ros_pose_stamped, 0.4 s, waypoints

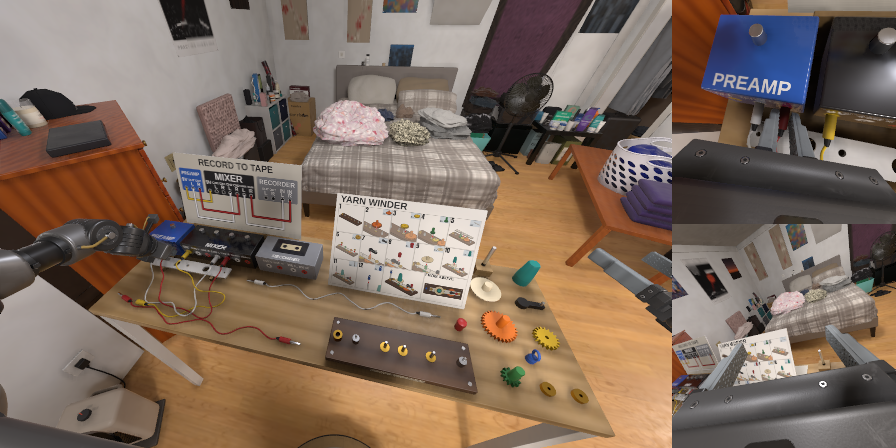R 450 -418 1148, 96 26 -7, 24 -95 -18, 110. L 597 674 825, 54 20 -82, -6 -96 -28, 15. Base. Camera 140 13 1438, 74 11 -66, 15 -99 0
right_pose: {position: {x: 0.4498, y: -0.4175, z: 1.1484}, orientation: {x: -0.732, y: -0.030, z: -0.665, w: 0.150}}
right_gripper: {position: 0.1100}
left_pose: {position: {x: 0.5970, y: 0.6737, z: 0.8254}, orientation: {x: -0.951, y: 0.069, z: -0.272, w: 0.127}}
left_gripper: {position: 0.0152}
base: {forward: 0.0000, left: 0.0000, turn_left: 0.000}

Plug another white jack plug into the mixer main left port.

right_pose: {position: {x: 0.4500, y: -0.4172, z: 1.1483}, orientation: {x: -0.731, y: -0.030, z: -0.665, w: 0.150}}
left_pose: {position: {x: 0.5970, y: 0.6744, z: 0.8258}, orientation: {x: -0.951, y: 0.067, z: -0.274, w: 0.128}}
left_gripper: {position: 0.0225}
base: {forward: 0.0001, left: 0.0000, turn_left: -0.001}
